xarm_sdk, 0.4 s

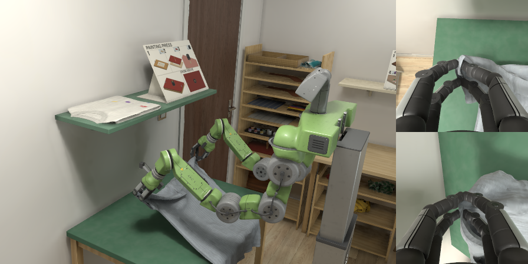R 688 -223 1029, 57 0 -82, -82 0 -57, 0, tips 18 -2 147, 18 7 148, -18 6 148, -18 -8 148. L 668 292 1029, 57 0 -82, 0 -100 0, 0, tips 16 3 147, 18 -13 148, -18 -6 147, -18 3 147. Base. Camera -254 1491 1854, 45 -83 -33, -87 -49 5
right.set_servo_cartesian([687.9, -222.9, 1029.0, -145.1, -0.1, -90.0])
right.set_gripper_position(0)
right.move_thumb(18.3, -1.8, 146.8)
right.move_index(18.4, 7.0, 147.7)
right.move_middle(-18.4, 6.0, 148.3)
right.move_ring(-18.4, -7.9, 148.3)
left.set_servo_cartesian([668.4, 291.8, 1029.3, -179.9, -35.1, -0.2])
left.set_gripper_position(1)
left.move_thumb(16.4, 3.2, 147.0)
left.move_index(18.4, -12.9, 147.6)
left.move_middle(-18.4, -6.0, 146.8)
left.move_ring(-18.4, 2.9, 147.3)
base.move(0.0, 0.0, 0.0)

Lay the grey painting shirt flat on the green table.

right.set_servo_cartesian([687.5, -223.9, 1029.1, -145.1, 0.0, -90.0])
right.set_gripper_position(3)
right.move_thumb(18.3, 30.2, 123.6)
right.move_index(18.4, -38.0, 111.0)
right.move_middle(-18.4, -41.0, 109.8)
right.move_ring(-18.4, 39.3, 110.6)
left.set_servo_cartesian([668.3, 290.9, 1029.7, -179.8, -35.1, -0.2])
left.set_gripper_position(0)
left.move_thumb(18.5, -29.1, 123.9)
left.move_index(18.4, 33.2, 113.8)
left.move_middle(-18.4, 36.9, 112.9)
left.move_ring(-18.4, -41.0, 110.0)
base.move(70.2, 5.2, -0.1)
